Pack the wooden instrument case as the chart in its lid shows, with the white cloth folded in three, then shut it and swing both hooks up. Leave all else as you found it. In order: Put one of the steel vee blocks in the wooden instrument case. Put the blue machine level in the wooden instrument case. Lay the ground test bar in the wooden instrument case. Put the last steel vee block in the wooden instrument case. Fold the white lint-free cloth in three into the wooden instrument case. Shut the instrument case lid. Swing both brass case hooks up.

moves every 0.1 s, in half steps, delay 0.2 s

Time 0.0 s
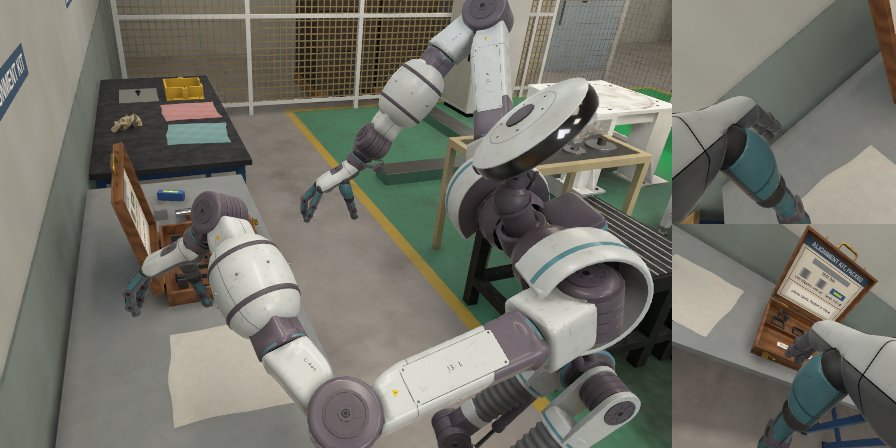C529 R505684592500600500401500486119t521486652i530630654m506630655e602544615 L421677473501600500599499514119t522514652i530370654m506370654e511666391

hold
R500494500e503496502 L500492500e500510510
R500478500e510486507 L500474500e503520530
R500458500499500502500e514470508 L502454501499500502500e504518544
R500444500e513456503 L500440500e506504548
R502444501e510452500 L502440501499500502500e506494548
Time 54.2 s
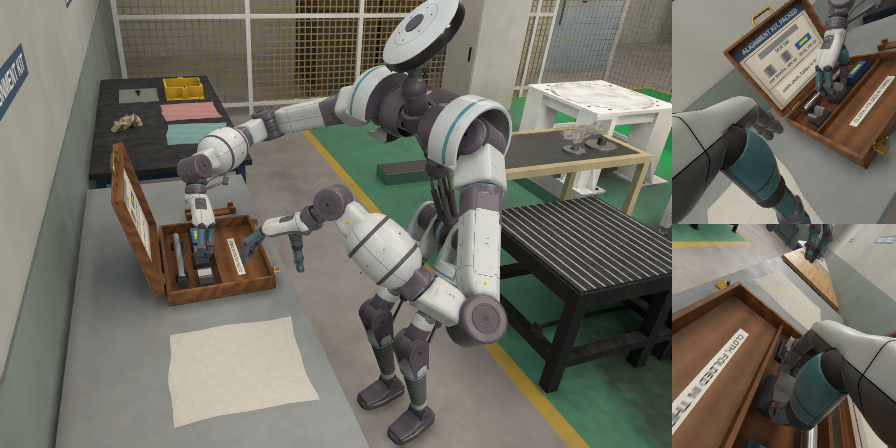C529 R406721597493599492533494406044t521526653i531590655m506590655e444662726 L468693541483599501598517492119t522514652i530370654m506370654e592698492

R499506494511500496500t504531492
R498506499
R500504500
R500504500500500500500
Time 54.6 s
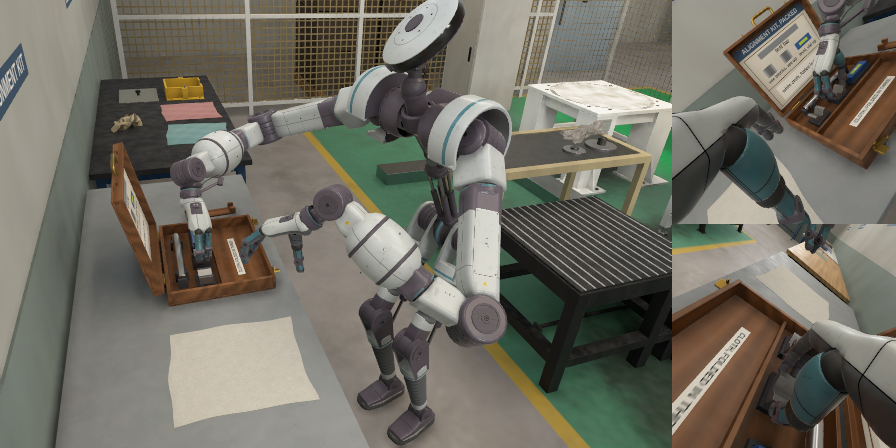C529 R405723596497600499533500406044t522526653i531590655m506590655e442664722 L468693541483599501598517492119t522514652i530370654m506370654e592698492

hold
hold
R500506500t502518497i499489498m500494499 L492504471500498500500t500497501i500503501m500503500
R500504500t500502500i500499500m500499500 L485510441500494497500t500494501i500506501m500507500
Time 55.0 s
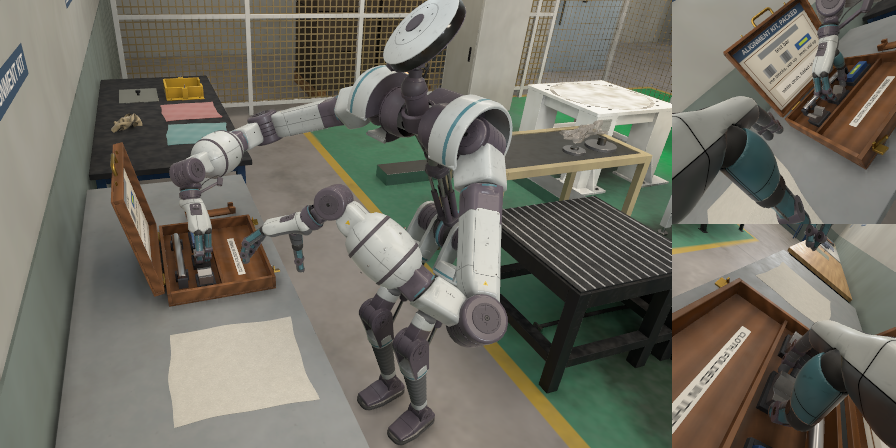C529 R405723596497600499533500406044t522526653i531590655m506590655e442664721 L468693541483599501598517492119t522514652i530370654m506370654e593698492

R500502500t500499500i500501500m500501500 L478514413501492496500t500491501i500509501m500510500
R500498500 L474516399501490496500t500490500i500510500m500511500
R500472500t500500499i500501500m500501500 L471516393499488494500t499490500i500510500m500511500
R502442497500502500500t500499500i500501500m500501500e492474504 L473516394499486494500t499489500i500510500m500511500
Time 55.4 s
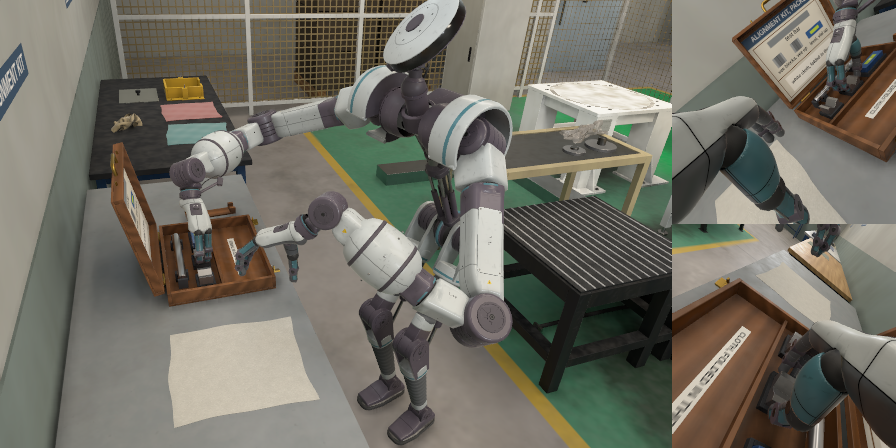C529 R406723596497600499533500406048t522523653i530592655m506592655e442664721 L464696526485599501599515497103t522504653i530381655m506380654e595695490

R506416482500512500500t500498500i500503500m500503500 L473516394499486494500t500489500i500510500m500510500
R513414460501526498500i500501500m500502500 L473518394499484494500t500489500i500511500m500510500
R522432429501538498500t500499500m500501500 L473522394500484493500t500489500i500511500m500511500
R530456405498548499500t500501500 L473522394499484494500t500489500i500511500m500511500
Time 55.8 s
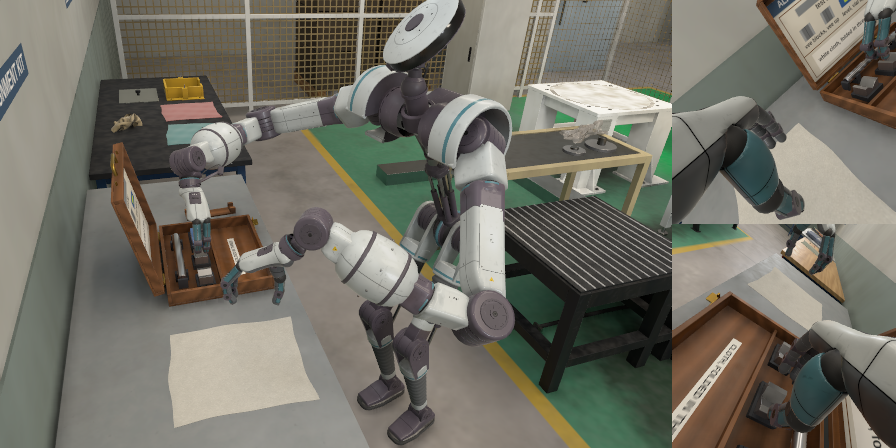C529 R407707591497600500521501402052t522522653i531594655m506594655e439659721 L457700501491600500599509508074t521489653i530396655m506395654e593691487

R534478393498554499500i499500500 L473526394499484494500t500490500i500505500m500510500
R537488390500558500500m500499499 L473526394499486494500t500498500i500505500m500505500
R537494390500562500500 L473530397499486494500t500498500i500504500m500503500
R538500388499566502500e485536395 L474536399499486494500t500502500i500501500m499500500
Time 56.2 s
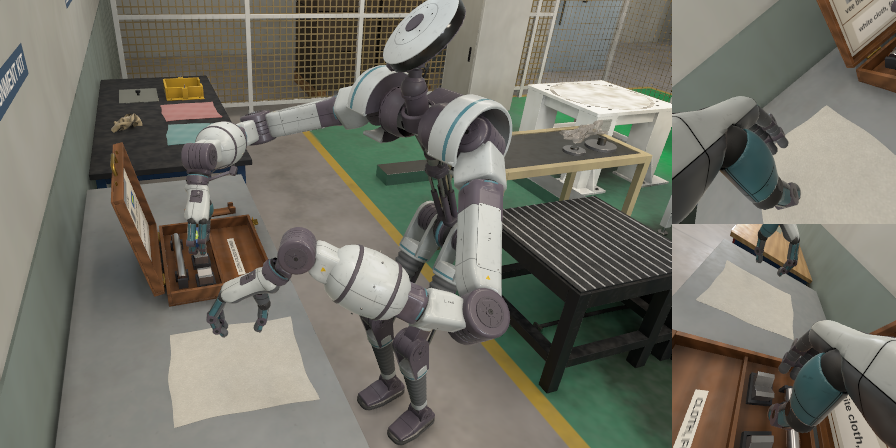C529 R413702572499600501488501401050t522523653i530593655m506594655e435662708 L452704482495600500598505517055t521480653i530403655m506405654e588689485

R537504390499566502500 L474548405499488494500t500494499i500504499m500503499
R536504387499566502500 L477556412498490496500t500499500i500501500m500501500
R535508388499566502500 L485562441498492499500t500498500i500502500
R537512390499564502500 L492558471i500499500
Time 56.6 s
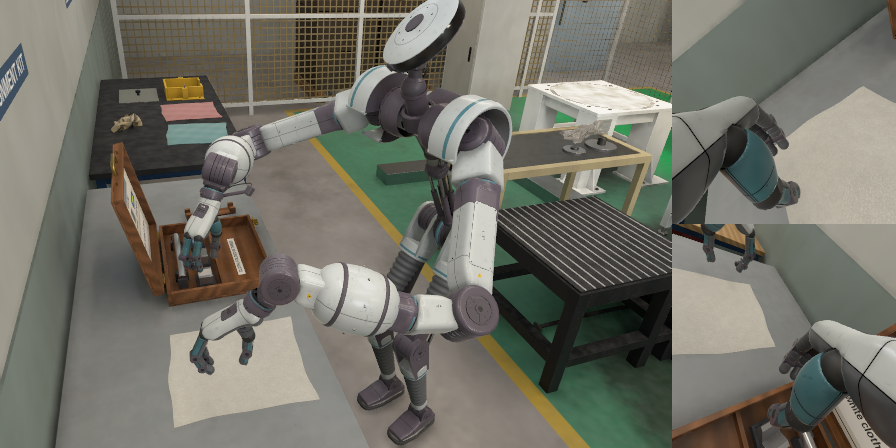C529 R420702549501600501444501417050t522523653i530593655m506593654e433670684 L447714462500600501597500526050t521477653i530407654m506407654e581687485

R538520391500562503500e525534345 L498538493497498500500t500499500
R538526391500558503500e533528344
R535540398499552504500e544528357
R531558410500546503500e549530376
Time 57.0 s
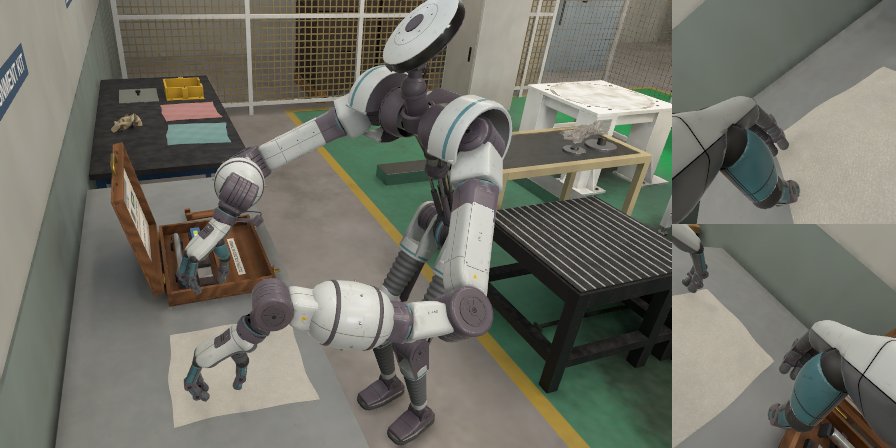C529 R428706524502600500412501453050t522523653i530593655m506593654e437678653 L446722458500600500596500528050t521478653i530407654m506407654e581689487

R521566440500534503500 L500500500
R512566471500520503500
R504546495500508503500
hold
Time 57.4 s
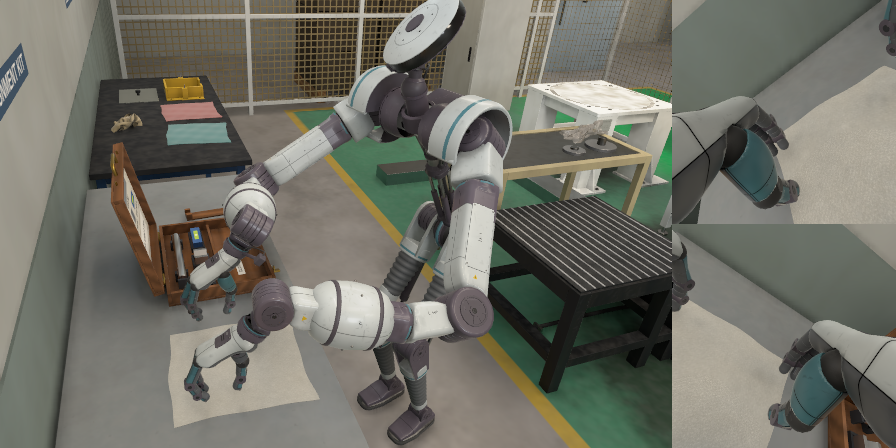C529 R431718513501600500404501472050t522523653i530593655m506593654e445684635 L446722458500600500596500528050t521477653i530407654m506407654e581689487

hold
hold
hold
hold
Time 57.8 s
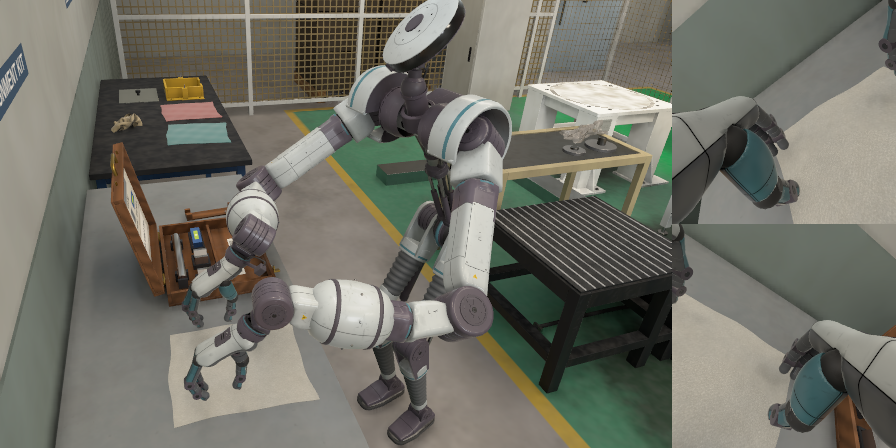C529 R431720513500600500404500473050t522523653i530593655m506593654e446685635 L446722459500600500596500528050t521477653i530407654m506407654e581689487

R498502499
hold
hold
hold
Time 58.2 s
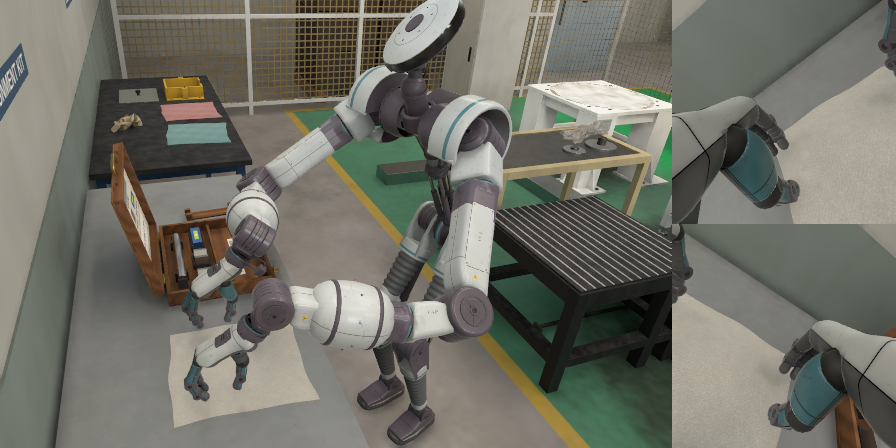C529 R431720513500600500404500473050t522523653i530593655m506593654e446685635 L446722459500600500596500528050t521477653i530407654m506407654e581689487

R496522495 L499522502500498500500
R492542491500498500500 L498544503500496500500
R492552491 L496554505
R494540495500498500500e505506504 L497540500500498500500
R498522499 L500522500
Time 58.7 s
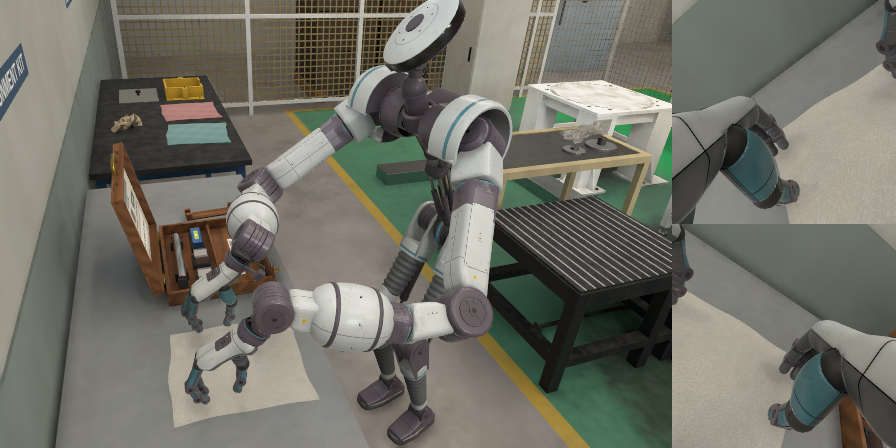C529 R430727512500600500404501472050t522523653i530593655m506593654e448687634 L446729459500600500596500529050t521477653i530407654m506407654e581692489

hold
L502500501
R500500500
L500502500
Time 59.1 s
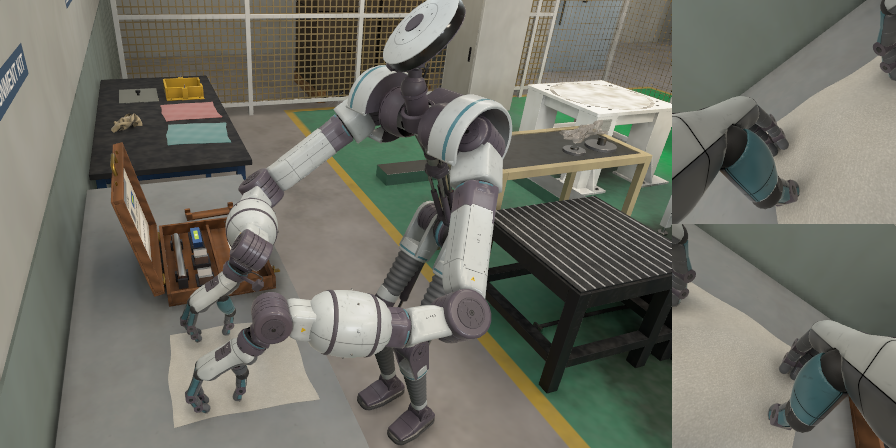C529 R430730512500600500404500471050t522523653i530593655m506593654e448687635 L446732459500600500595500530050t521477653i530407654m506407654e581693490

R500504500 L500504500
R500506500 L500506500
R500508500 L500508500
R500508500 L500510500
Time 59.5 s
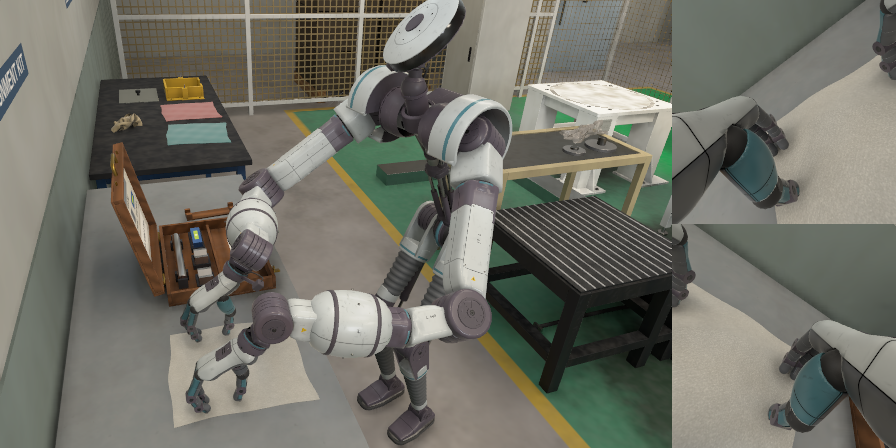C529 R430730512500600500404500471050t522523653i530593655m506593654e448687635 L446732459500600500595500530050t521477653i530407654m506407654e581693490

R501510498
hold
R500510500
Lm500499500
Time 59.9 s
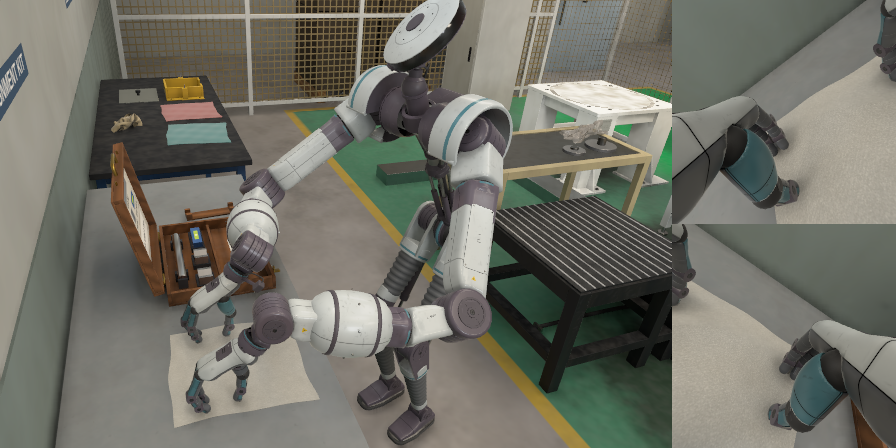C529 R430731512500600500404500471050t521523653i529594655m506593654e448688635 L446732459500600500595500530050t521477653i530406654m506407654e581693490

Li501501501
hold
Rt500501500i501498500m500499500 Lt501499500m500501500
R503510500t500504500i501495500m500496500 L502510501t500496500i500504500m500504500
R506510502 L506510502501500498500i500507499
R509510502t500504500i500495500m500496500 L509510502t500496500m500505500
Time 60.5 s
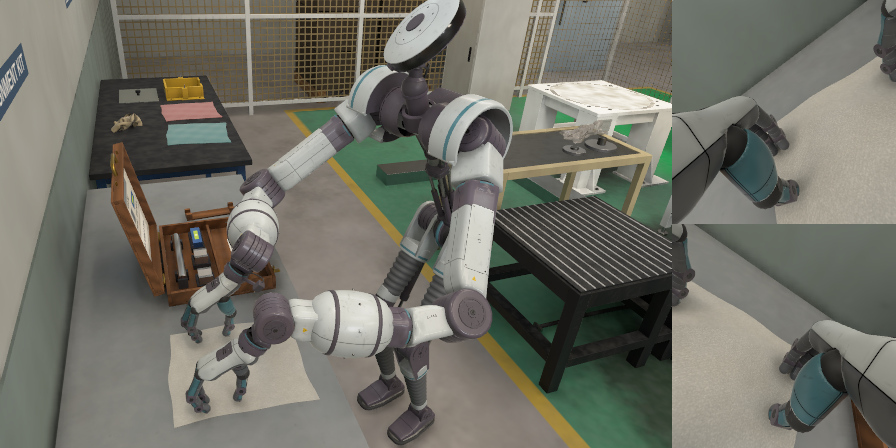C529 R430731512500600500404500471048t521524653i530593655m506592654e448688635 L446732459499600500595501530048t521476653i530407655m506408654e582693490

R508510503t500504500i500495500m500496500 L509510502t500496500i500506500m500504500
R509510502t500503500i500495500m500496500 L509510502i500504500m500504500
R508510503t500503500i500494500m500496500 L510510503t500498500i500504500m500504500
R510510503t500503500i500494500m500496500 L510510503t500497500i500505500m500504500
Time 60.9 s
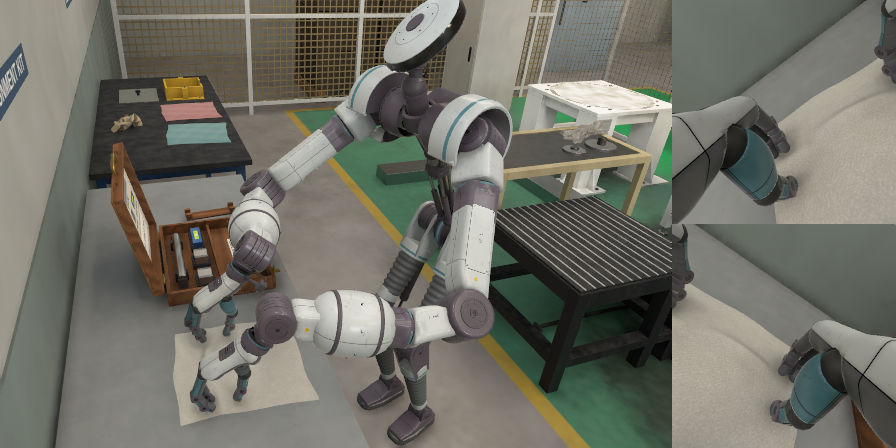C529 R432731512500600499404500471037t521529653i530587655m506587654e449689635 L448732460500600500595500530036t521471653i530414655m506413654e583693490

R510510503i500494500m500496501 L509510502m500504500
R510510503t500503501i500494500m500496501 L509510502t500498500i500504500m500504500
R508510503i500494500m500495500 L509510502t500498500i500505500m500504500
R508510503t500503501i500494500m499494500 L510510503t500498500m500504500
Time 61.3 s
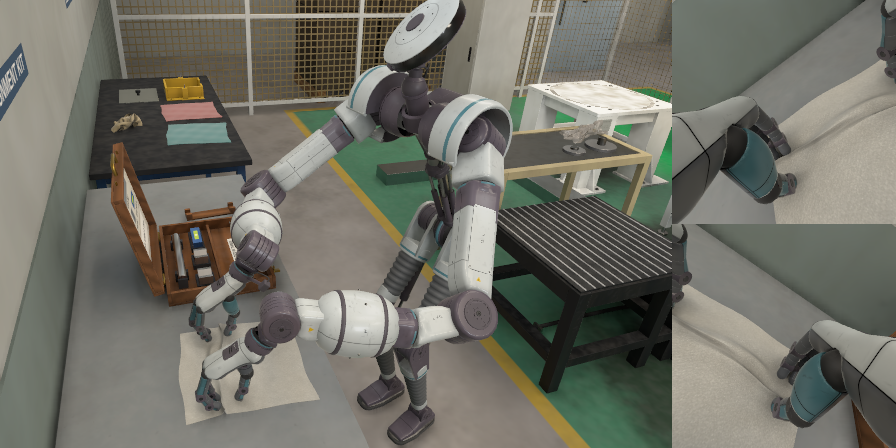C529 R434731513500600499404500471025t521534653i530580655m506581655e449689636 L450732460499600500595501530027t521466653i530419654m506419654e585694490

R510510503t500504500i500494500m499495500 L510510503t500498501i500504500m500504500
R510510503t500504500i500494500m500495500 L509510502t500498501i500505500m500504500
R509510502t500504500i500494500m500494500 L509510502t500497500m500504500
R506510502t500504500i500494500m500494500 Lt500497500i500505500m500504500
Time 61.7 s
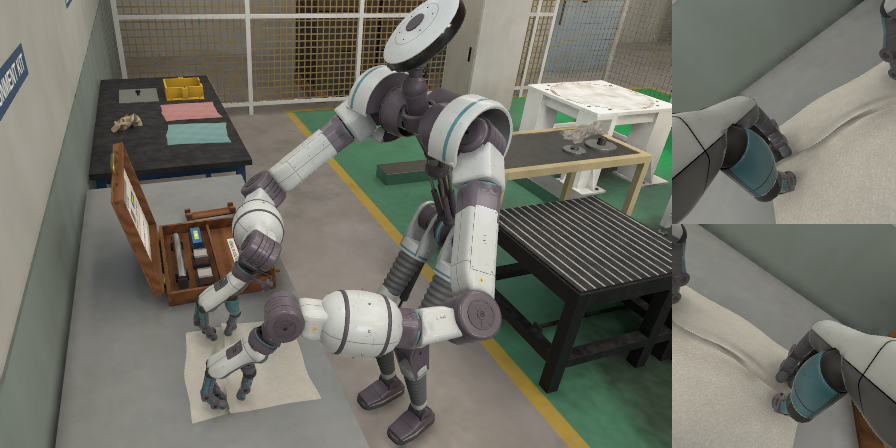C529 R435731513500600499404500471013t522540653i530573655m506574655e449690636 L451732461499600500595501530017t522462653i530425655m506424654e587694490

Rt499504500i500494500m500495500 Lt500497500i500505500m500504500
Rt499504500i500493500m500494500 Li500505500m500504500
Rt499505500i500493499m500494500 Lt500496500i500505500m500504500
Rt500505500i500494499m500494500 Lt500496500i500505500m500505500
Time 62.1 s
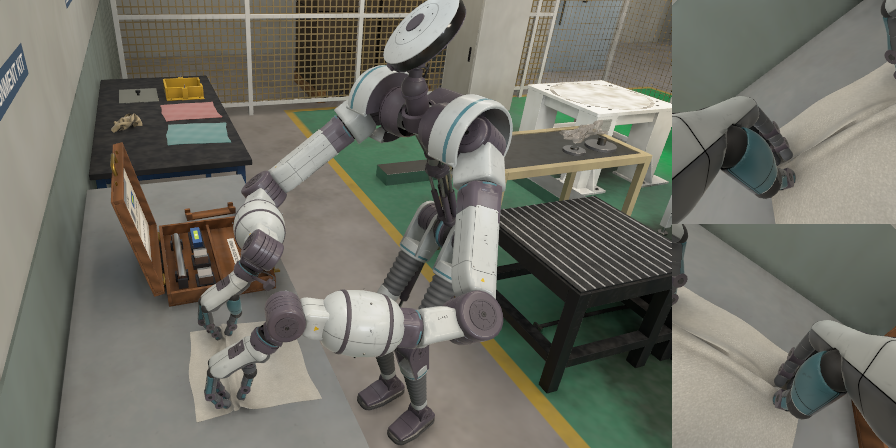C529 R436730513500600499404500471003t521544653i530567656m506568655e450690636 L452732461499600500595501530011t522460653i530430655m506428654e588694489

Rt500505500m500494500 Lt500496500i500505500m500505500
Rt501508498i499492498m500497499 Lt499495500i500506500m500505500
Rt502522492i499483493m501493496 Lt499495500i500506499m500505500
Rt504535484i498475488m501488493 Lt500495500m500505500
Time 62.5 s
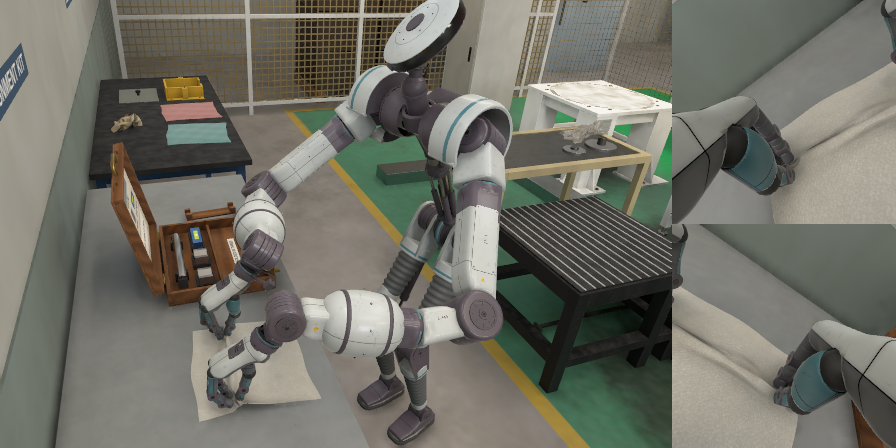C529 R436730513500600500404500471000t521546654i530564655m505563655e450690636 L452732461499600500595501530001t522456653i530435655m506434654e588694489

Rt505539482i497473487m501487493 Lt500494500m500504500
Lt500492498i500506498m500502499
Rm502492496 Lt502478492i499515494m501506496
Rt504537483 Lt504465485i498523490m501511494
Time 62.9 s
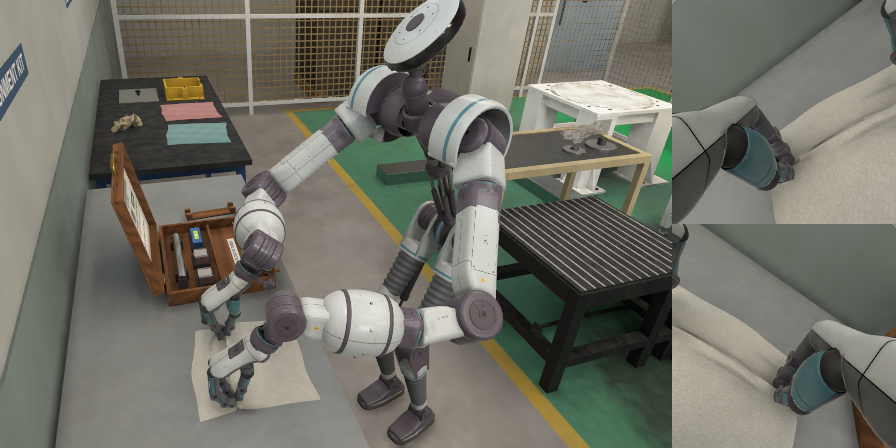C529 R436731513500600500404500471000t522547653i531564655m504557652e450690636 L452732461500600500595500530000t522454654i530438655m506438654e588694489

Lt505463483i498525488m501511494
Lt505465483
hold
Lt506465483
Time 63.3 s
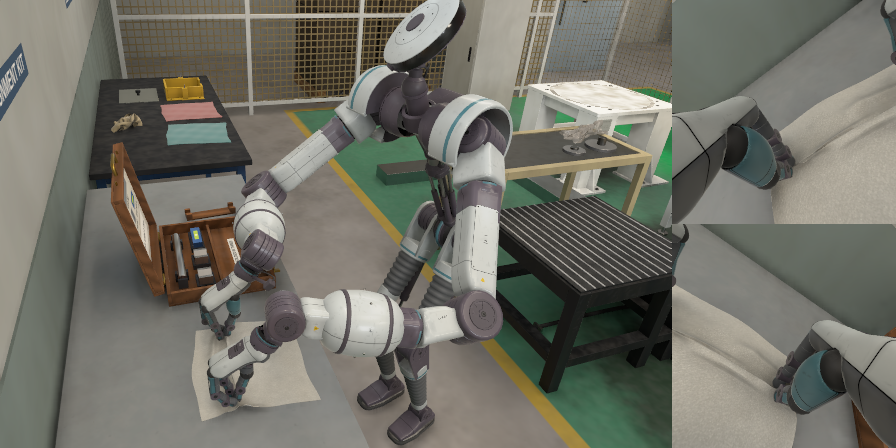C529 R436731513500600500404500471000t522548653i531564655m505558653e450690636 L452732461500600500595500530000t520451653i530441654m507441653e588694489

R497500500 L500500500
R497480500 L500480500
R498462499e488482496 L500462497
R500450500 L500450500
R502462501 L502462501
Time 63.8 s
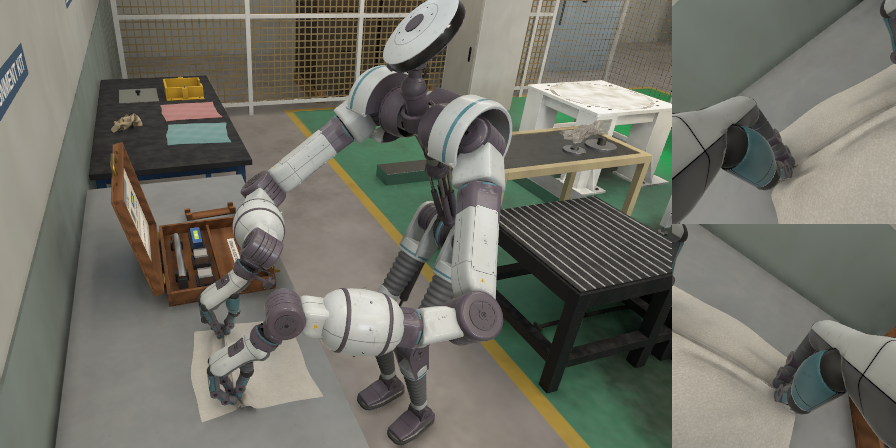C529 R436725513500600500404500471000t522548653i531564655m505558653e448689635 L452727461500600500595500530000t520451653i529441654m507440653e588693488

hold
hold
R498502499
hold
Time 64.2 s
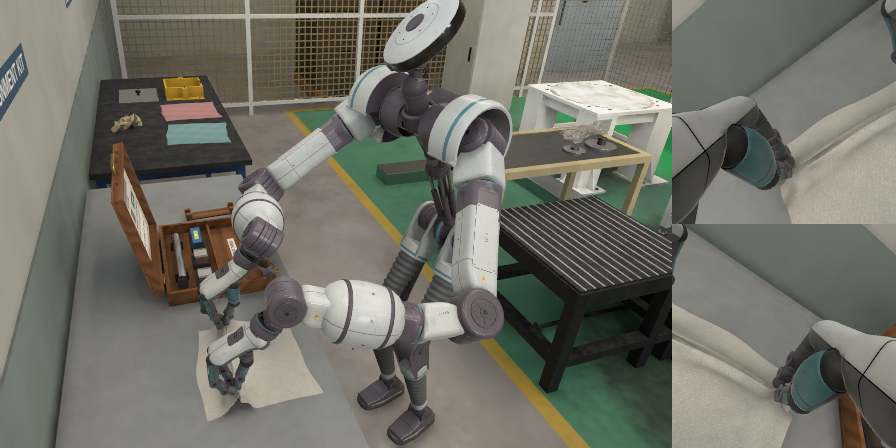C529 R436722513500600500404500471000t522548653i531564655m505558653e447687635 L452723461500600500595500530000t520451653i529441654m507440653e587691487

R500500500
hold
R502496501 L500494503
R499474504499498502500 L499474504499500502500
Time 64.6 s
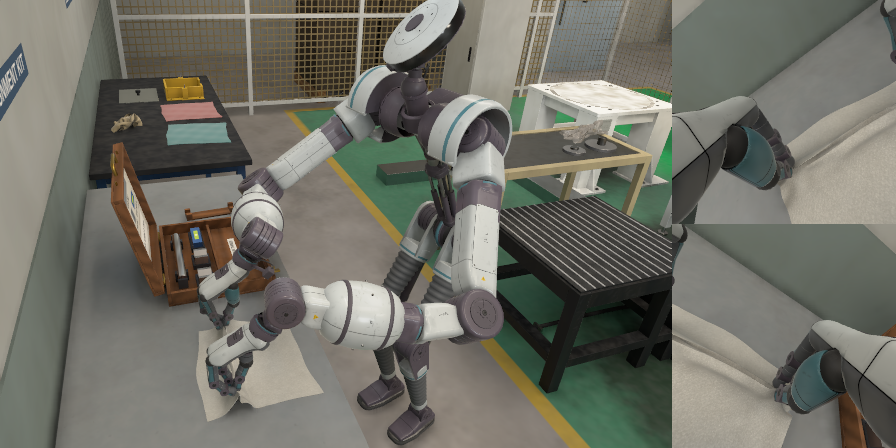C529 R436722513500600500404500471000t522548653i531564655m505558653e447687635 L452723461500600500595500530000t520451653i529441654m507440653e587691487

R498448509499498504500 L498448509498500503500
R499422514498500506500e479470501 L501420516498500506500
R502408517498500506500e476462499 L501404518498500506500
R499398517498500506500e474458498 L502396517498498506500
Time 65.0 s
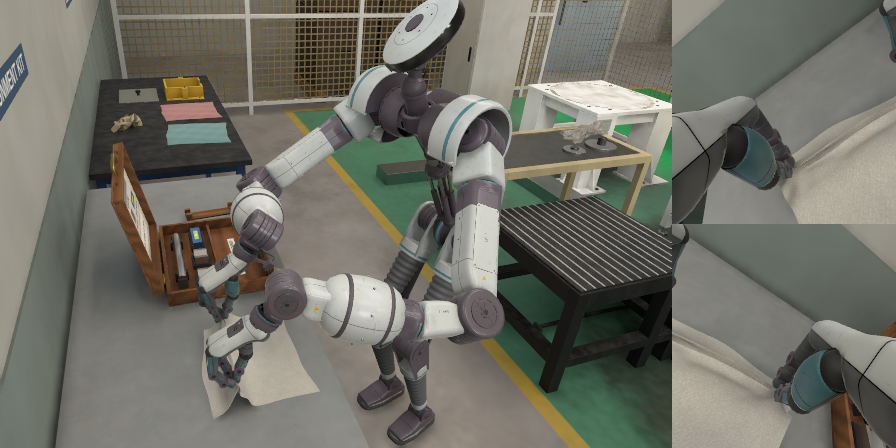C529 R436710515497600499404497471000t522548653i531564655m505558653e445683635 L452711463497600499595503530000t520451653i529441654m507440653e587689486

R498396516501500506500e476458495 L498398519499498504500m500510495
R497398518501500506500e476458495 L499400522499500504500
R497398520499498504500e477456497 L497398523498500506500
R497400530498498506500e477456507 L497400530498500506500
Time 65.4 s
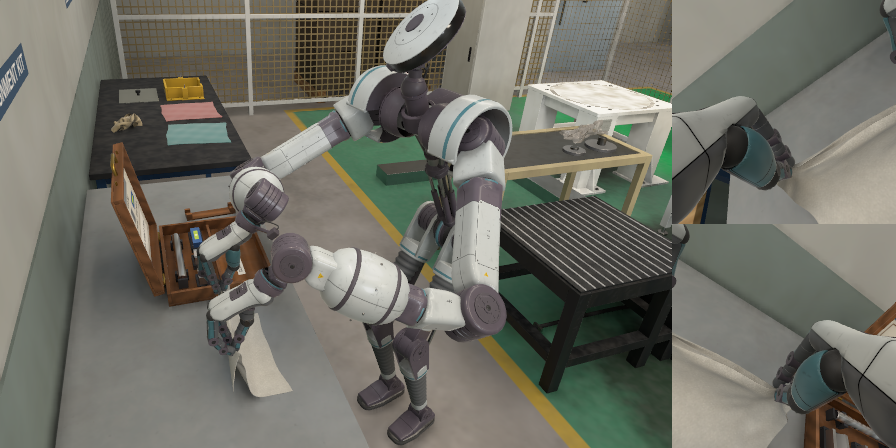C529 R435691518493600498405493470000t522548653i531564655m505558653e440675635 L451692467493600497595507531000t519451653i529441654m505441653e585684482

R493402542e476458515 L493404542498498506500
R488414556501500506500e474464531 L488414559499498504500
R482428569499500504500e473472545 L484430573499500504500
R480446583499498504500e473480565 L480444585499500504500t503497500i500498500m501494502
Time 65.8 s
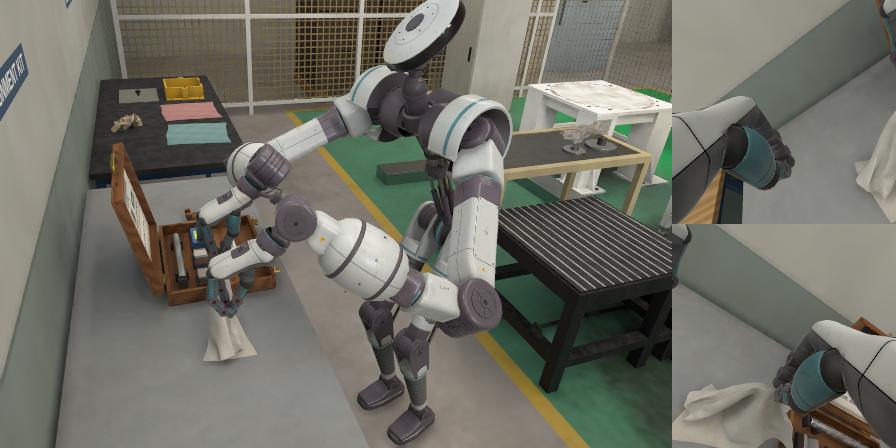C529 R434671527489599496405488470000t522548653i531564655m505558653e435666638 L450672475489599496594512532000t519449652i529441654m505443652e580679481

R474460593e466466587 L477460593
R474476601e458438611 L475476599499498502500t503496499i500500499m501496501
R471486604500500500500e458416631 L472488602t503484494i500510495m501502498
R473500605e471432634 L474500603t503483494i499512495
